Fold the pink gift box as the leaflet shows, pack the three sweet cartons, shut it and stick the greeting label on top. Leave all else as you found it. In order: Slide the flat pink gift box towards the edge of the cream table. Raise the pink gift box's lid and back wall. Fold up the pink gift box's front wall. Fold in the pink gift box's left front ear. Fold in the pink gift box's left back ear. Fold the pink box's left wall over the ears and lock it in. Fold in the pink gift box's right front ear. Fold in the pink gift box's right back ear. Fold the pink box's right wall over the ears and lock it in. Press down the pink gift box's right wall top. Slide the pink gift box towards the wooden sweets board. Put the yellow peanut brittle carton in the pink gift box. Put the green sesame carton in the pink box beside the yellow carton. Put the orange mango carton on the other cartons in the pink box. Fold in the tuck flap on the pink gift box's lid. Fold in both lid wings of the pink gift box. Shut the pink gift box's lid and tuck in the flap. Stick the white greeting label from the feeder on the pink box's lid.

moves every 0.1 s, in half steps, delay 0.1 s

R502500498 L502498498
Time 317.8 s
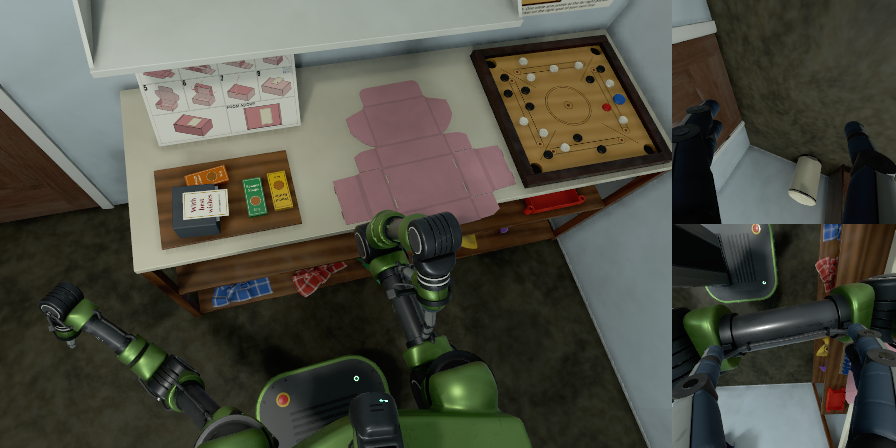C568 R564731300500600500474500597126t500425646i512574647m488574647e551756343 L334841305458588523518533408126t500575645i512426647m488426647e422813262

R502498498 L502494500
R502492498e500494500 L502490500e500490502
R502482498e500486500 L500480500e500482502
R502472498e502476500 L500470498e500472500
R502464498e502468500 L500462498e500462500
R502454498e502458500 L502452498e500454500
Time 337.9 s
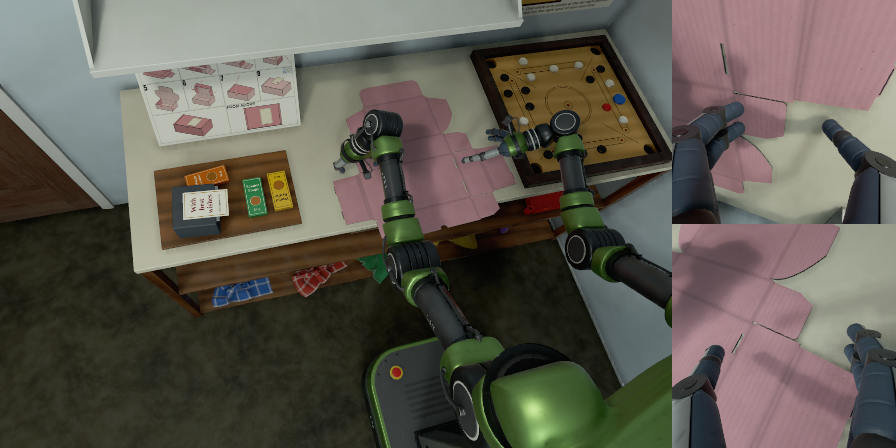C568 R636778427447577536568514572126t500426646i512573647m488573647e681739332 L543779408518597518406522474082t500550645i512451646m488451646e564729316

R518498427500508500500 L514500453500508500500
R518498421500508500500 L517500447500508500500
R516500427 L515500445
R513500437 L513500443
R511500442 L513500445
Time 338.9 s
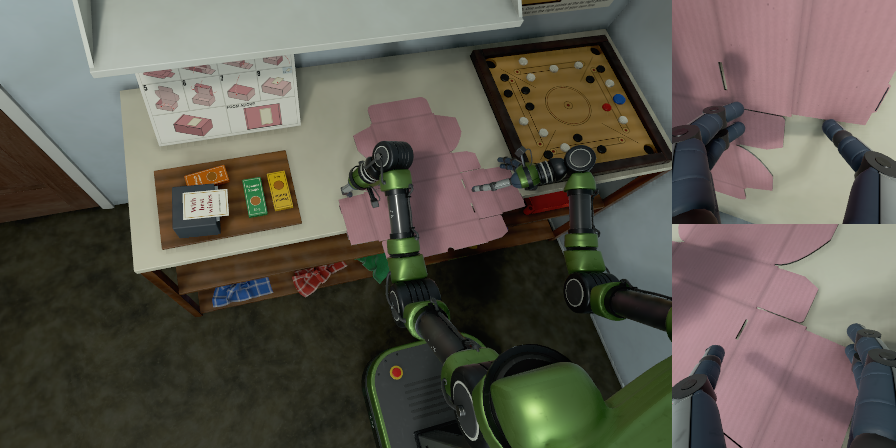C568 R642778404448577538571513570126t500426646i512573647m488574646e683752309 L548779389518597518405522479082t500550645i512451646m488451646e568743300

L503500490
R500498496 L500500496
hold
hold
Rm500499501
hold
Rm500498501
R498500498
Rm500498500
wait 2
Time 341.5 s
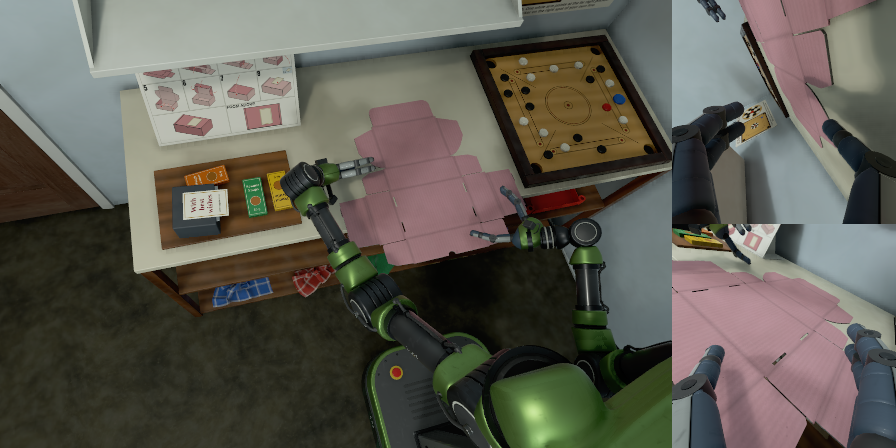C568 R634772370430529565554462575126t500426646i512573647m488573647e683757261 L542768404590516540466585540083t500550645i512451646m488451646e543735301

R500542496 L531514520517504473500
R500536500 L535514512509500486500
R502532500
R500522500
hold
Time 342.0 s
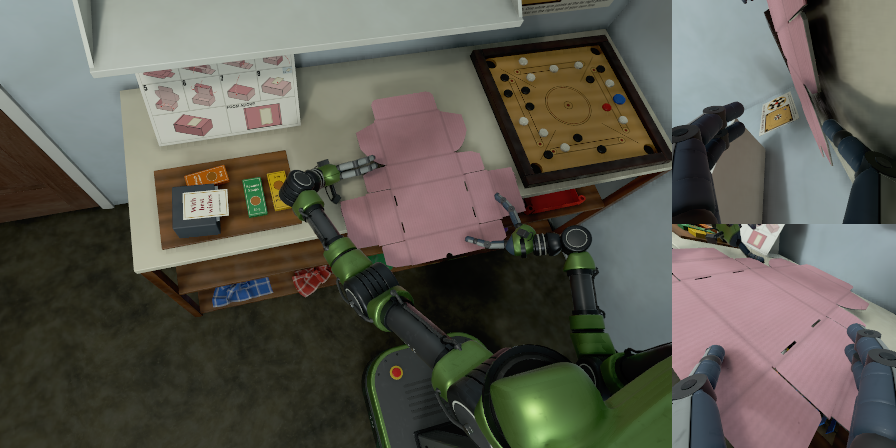C568 R634780370429527565554461575126t500426646i512573647m488573647e683757260 L546770407592502540478585548083t500550645i512451646m488451646e542732304

hold
hold
R502500498
Rt500499500
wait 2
L502498500
R502500500
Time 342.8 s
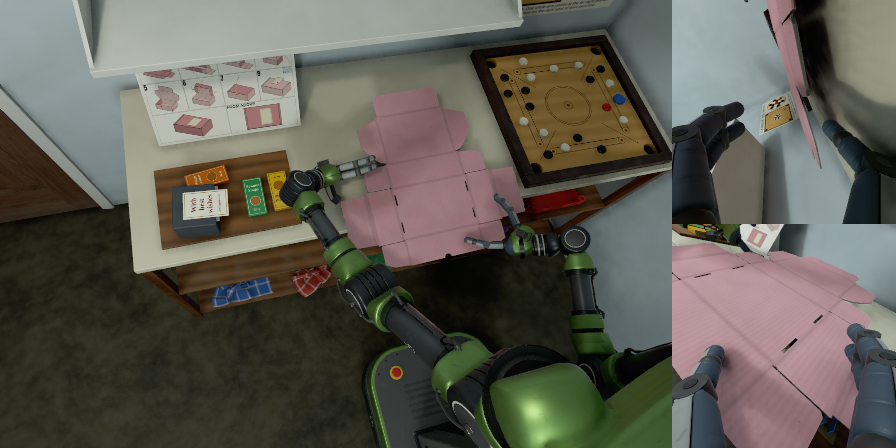C568 R634781370429527565554461575126t500426646i512573647m488573647e683757260 L546770407592502540478585548083t500550645i512451646m488451646e542732304

hold
L502498498
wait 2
L526498505
Rt500501499 L551498515
L571498522
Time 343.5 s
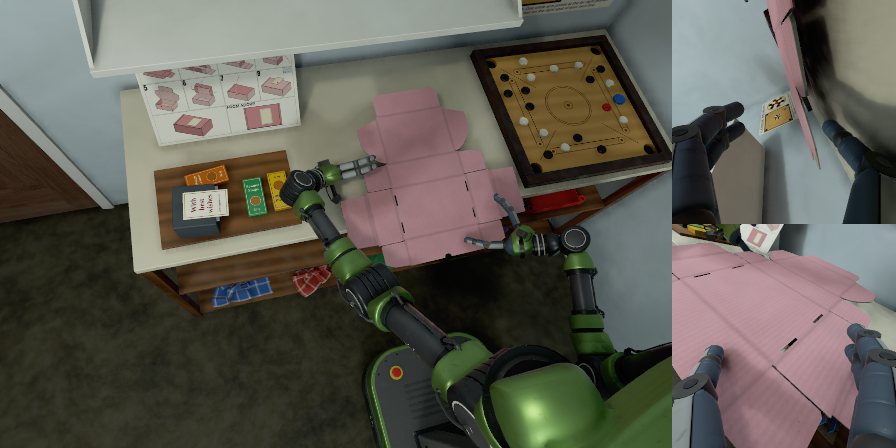C568 R634781370429527565554461575126t500425646i512573647m488573647e683757260 L547770407592502540478585548083t500550645i512451646m488451646e542733304

L577496524
L577496524
R502494500 L573498522
R502468508500500502500t500500501 L551498515
R503444522498502504500
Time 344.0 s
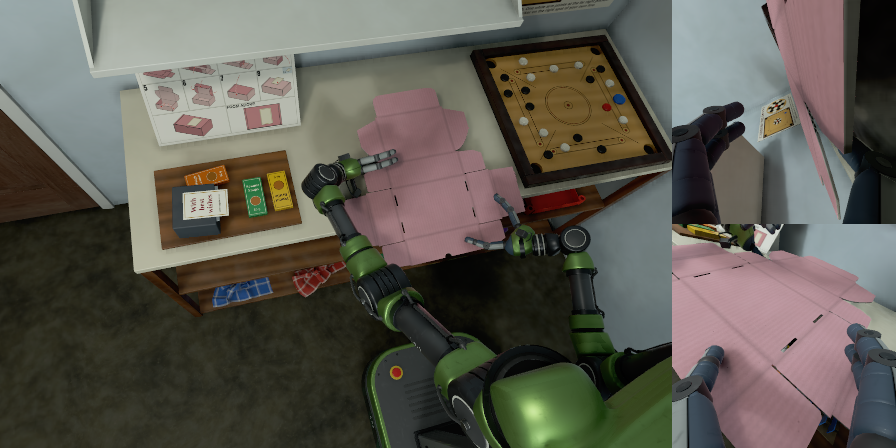C568 R634780370429527565554461575126t500426645i512573647m488573647e683757261 L563770413592502540478585548083t500550645i512451646m488451646e551735305

R506448548491502512500 L508498500
R508472573487504519500
R511496591483504525500
R513508597483504527500
R515514599483504527500 Lt500499500
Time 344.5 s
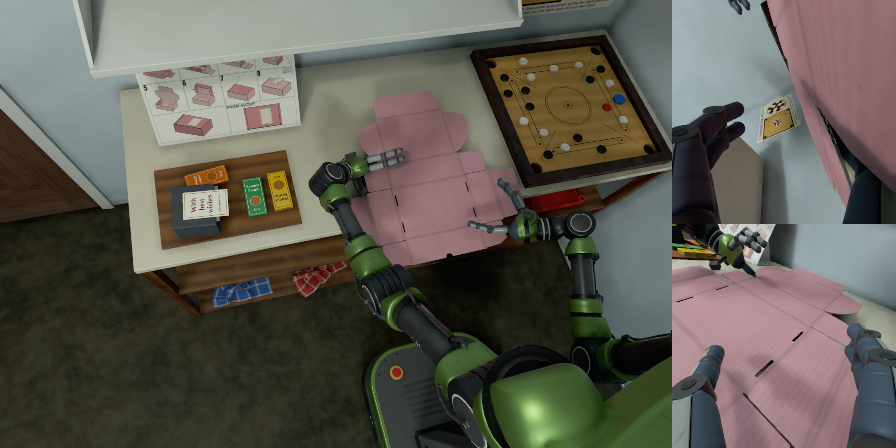C568 R635774381428525564558472576126t500426646i512573647m488573647e683758272 L565770414592502540478585548083t500551645i512451646m488451646e551736305

R513518593483504525500
R508530575487504519500
R503540552491504512500
R501544528
R499538512
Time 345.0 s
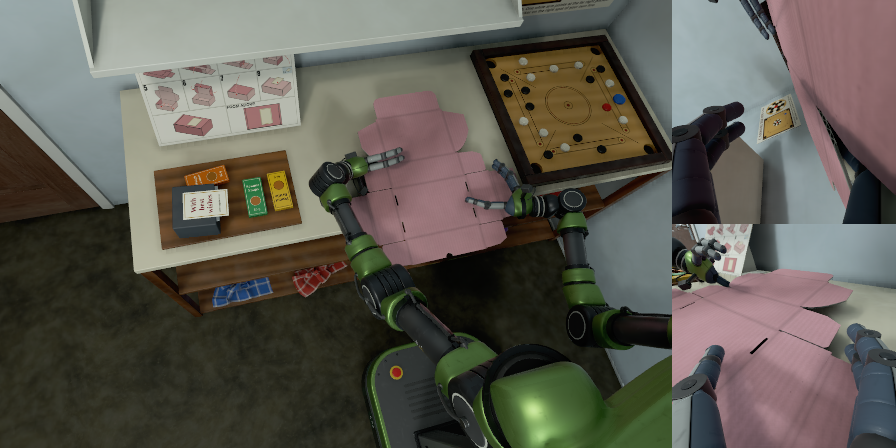C568 R636779399425521563563491577126t500426646i512573647m488573647e684757291 L565770414592502540478585548083t500550645i512451646m488451646e551736305

R500526502
hold
hold
hold
Rt500502501 Lt500497500
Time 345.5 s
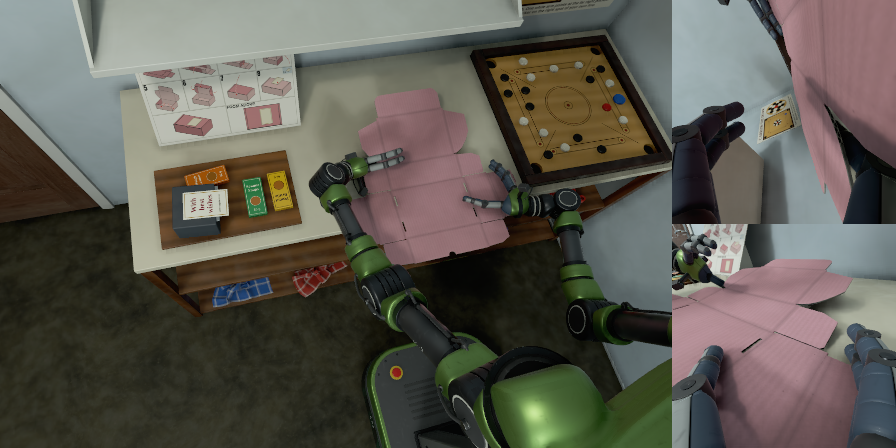C568 R636782401425519563563494577126t500425645i512573647m488573647e684756294 L565770413592502540478585548084t500552645i512451646m488451646e551735305

Lt500496500
L496482492502502492500
L491456480505506474500t500496501
L488434465506512464500t500499501i500498500m500498500
Rt500503501 L490424455506518462500
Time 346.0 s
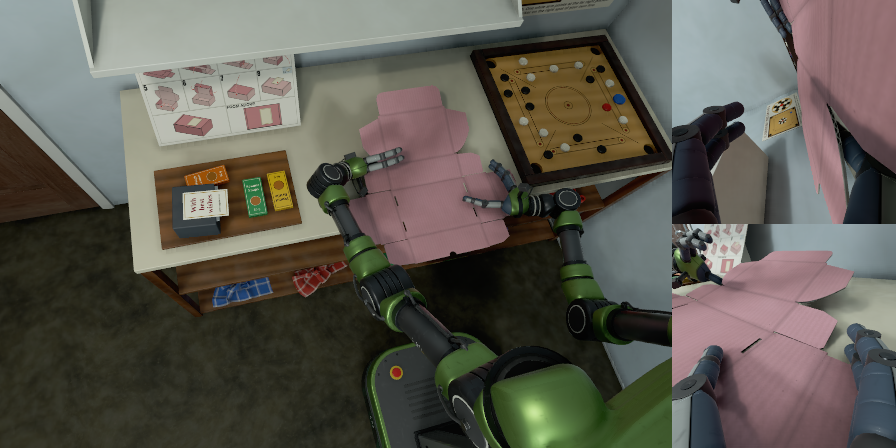C568 R636782401425519563563495577126t500425645i512573647m488573647e684756294 L564766412592494538485586549085t500552645i512451646m488451646e551735305

L495424448505524472500t500501501i500495500m500495500
Rt500504501 L501426440505528484500
L505434434502530496500t500502500i500494500m500495500
L510444430502532502500t500501500i500496500m500496500
Rt500505502 L510456430500530504500t500502500i500495500m500495500
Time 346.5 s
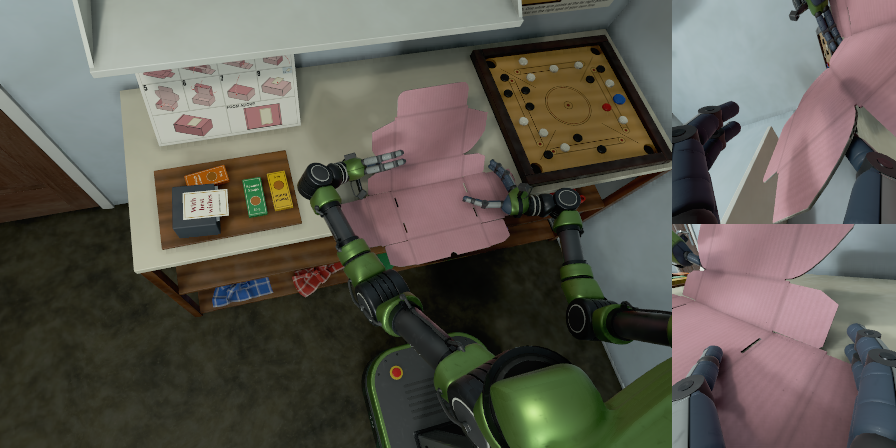C568 R636782401425519563563495577126t500424644i512573647m488573647e684756295 L564750398596480519507585552099t500560645i512444646m488445646e549737302

L512464431500528504500t500501501
Rt500505503 L514474427498526508500t500502501i500496500m500495500
L520482419493524514500i500497500
Rt500506503 L529494411487518521500
L535510406483510527500t500497501
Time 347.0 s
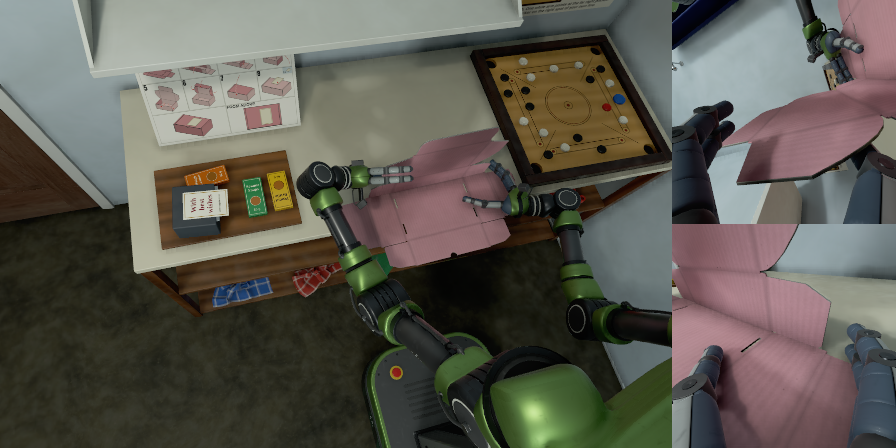C568 R636782401425519563563494578126t500425645i512573647m488573647e684756295 L568745384599486503510587549109t500566645i512440647m488439647e550740298

L537526410481504527500t500498501i500498500m500498500
L532538422481498523500i500498500
Rt500507502 L525538443483496515500
Rm500499500 L516526469489496509500t500499500
L507512486
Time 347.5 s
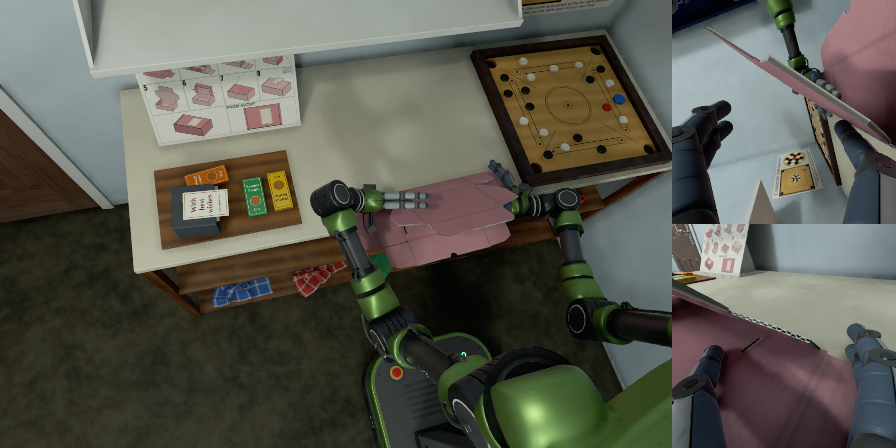C568 R636782401424519563563494578126t500425645i512573647m488574646e684756295 L575751367600504504495593536109t500564646i512438647m488437647e558750283

Lt500500499
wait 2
Rt500507503 Lt500502499
hold
Rm500498501 L495490514502504496500t500503499
Rt500508503 L484470539509508488500
L472458569515508479500t500501500i500501500m500502500
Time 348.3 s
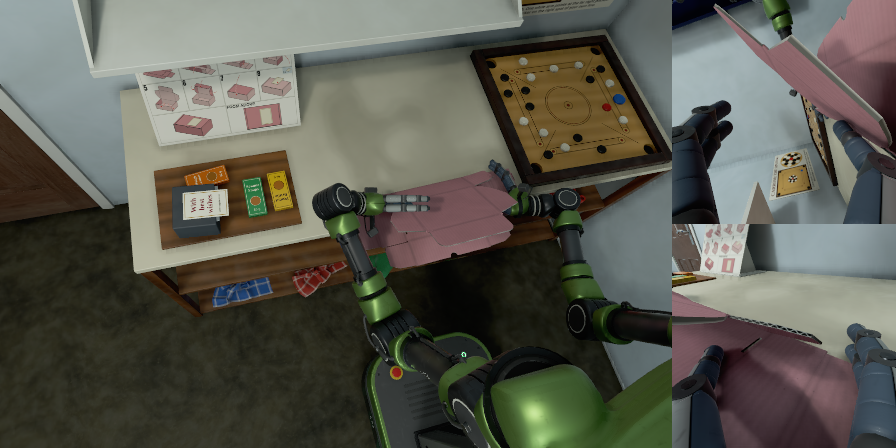C568 R636782401424519563563494578126t500425645i512573647m488573646e684756295 L574751367600503503496593537108t500562645i512438647m488437647e557749285

L463460588520504471500
L465478596520494471500t500498500m500501500
L469494597515484475500t500491501i500506501m500505501
L475512597511474481500t500483502i500512502m500511502
L481528593505468486500t500474501i500520502m500519502
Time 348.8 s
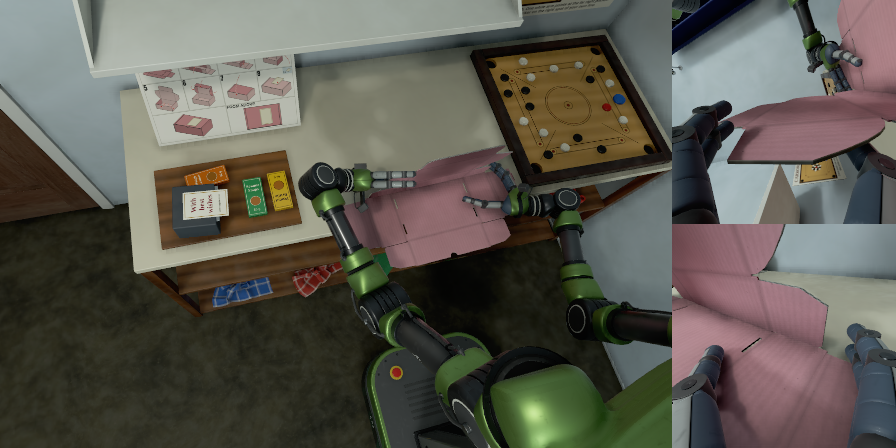C568 R636782401424519563563494578126t500425645i512573647m488574646e684756295 L567745386599484504512586549101t500559646i512441647m488440647e549739299

L485544591503464490500t500478499i500517500m500517500
L490558586498462494500t500478496i500519498m500520498
Rm500497501 L492554568498468496500t500513499i500493498m500494498
L496536540498478500500
Rt500508503 L499516518
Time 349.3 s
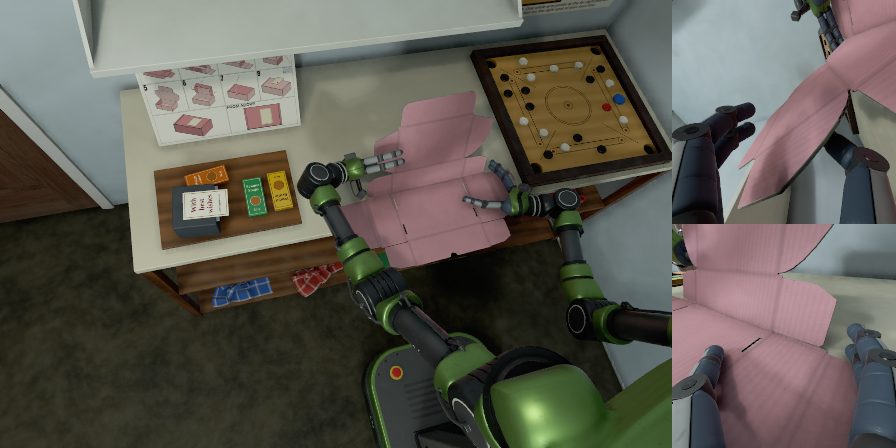C568 R636782401424519563563494578126t500425645i512573647m488573646e684756295 L564754404594478526506585552064t500539646i512458647m488458647e548735304

hold
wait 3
Rt500509503
hold
L502500502
hold
